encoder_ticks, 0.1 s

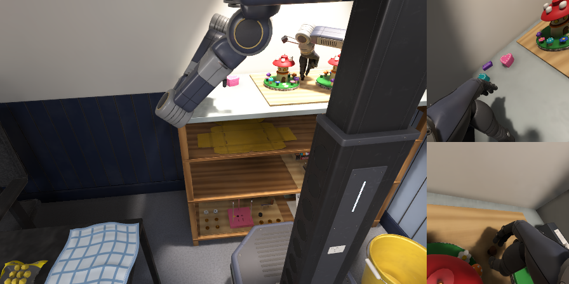R joints 29 66 -79 76 27 -92 86, 608 -206 903, 0 0 -100, 72 -70 0, 29, tips 15 25 124, 24 69 125, 6 69 125, -10 40 66, -21 39 60. L joints 71 46 -73 130 36 -98 32, 407 234 975, 0 0 -100, -100 0 0, 96, tips 15 12 123, 21 -106 124, 4 -106 125, -13 -107 122, -28 -104 102. Torso joints 585. Base. Camera -532 367 1303, 83 -8 -55, -11 -99 -3
2374,2802,1151,2912,2355,1001,3027,29,15,25,124,24,69,125,6,69,125,-10,40,66,-21,39,60,2857,2568,1218,3531,2459,937,2414,96,15,12,123,21,-106,124,4,-106,125,-13,-107,122,-28,-104,102,585,0,0,2048

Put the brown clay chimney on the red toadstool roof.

2373,2792,1149,2903,2353,1010,3026,30,15,24,124,24,69,125,6,69,126,-10,40,66,-21,39,60,2857,2568,1218,3531,2459,937,2414,96,15,12,123,21,-106,124,4,-106,125,-13,-107,122,-28,-104,102,585,0,0,2048
